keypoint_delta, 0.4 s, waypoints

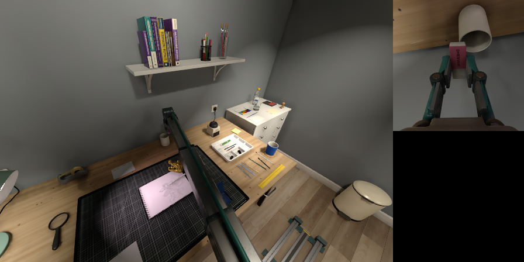R -235 637 900, -16 90 39, -92 0 -39, 21. Base. Camera 827, 0 59 81, 100 0 0

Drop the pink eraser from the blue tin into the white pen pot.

R500500500492500497506500502 B544482542
